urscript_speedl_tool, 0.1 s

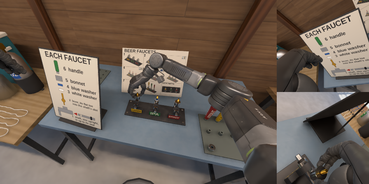R -3 489 455, 2 100 0, -99 1 -17, 20, tips 13 30 124, 24 66 125, 6 65 125, -10 40 64, -21 39 57. L -322 196 219, 0 100 0, 16 0 -99, 96, tips 15 12 123, 21 -106 124, 4 -106 125, -13 -107 122, -28 -104 102. Base. Head -9 45. Camera 619, 0 71 70, 100 0 0

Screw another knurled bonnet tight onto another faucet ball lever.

speedl(in_tool([-0.001, 0.002, 0.003, 0.00, -0.01, 1.64]), a=5) # right
rq_move(241) # right
set_thumb([-0.004, -0.024, 0.013]) # right
set_index([0.005, 0.017, 0.013]) # right
set_middle([0.002, 0.011, 0.007]) # right
set_ring([0.000, -0.001, -0.010]) # right
set_little([0.000, 0.005, -0.009]) # right
speedl(in_tool([0.000, 0.000, 0.000, 0.00, 0.00, 0.00]), a=5) # left
rq_move(0) # left
set_thumb([0.000, 0.000, 0.000]) # left
set_index([0.000, 0.000, 0.000]) # left
set_middle([0.000, 0.000, 0.000]) # left
set_ring([0.000, 0.000, 0.000]) # left
set_little([0.000, 0.000, 0.000]) # left
set_base([0.000, 0.000, 0.00])
set_head([0.00, 0.00])
